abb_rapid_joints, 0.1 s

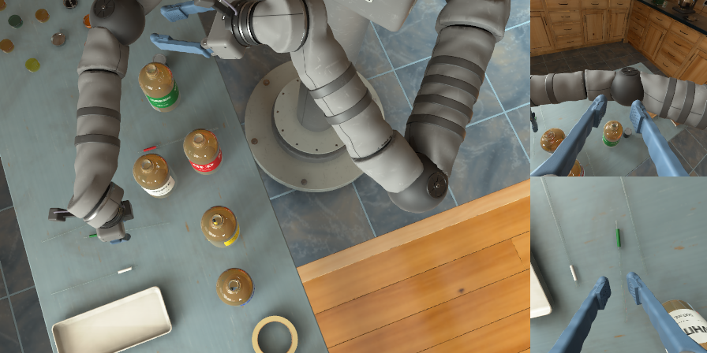R joints 76 12 -79 45 -141 100 46, 715 -149 56, 9 -5 -99, -70 -71 -3, 26. L joints 78 16 -56 126 92 -82 -127, 391 -165 411, 22 -84 -50, -97 -26 0, 36. Camera 695 220 1238, -20 -13 -97, -52 85 -1
T_ROB_R: MoveAbsJ [76.3,12.1,-79.3,45.0,-140.8,99.8,46.5], vmax, fine, tool0;
T_ROB_R: g_MoveTo 25.9;
T_ROB_L: MoveAbsJ [78.1,16.4,-56.0,125.8,91.7,-81.8,-126.6], vmax, fine, tool0;
T_ROB_L: g_MoveTo 36.0;

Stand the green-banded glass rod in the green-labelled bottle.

T_ROB_R: MoveAbsJ [76.8,10.6,-80.4,41.9,-141.0,101.0,48.6], vmax, fine, tool0;
T_ROB_L: MoveAbsJ [78.0,16.4,-56.0,125.8,91.6,-81.8,-126.6], vmax, fine, tool0;
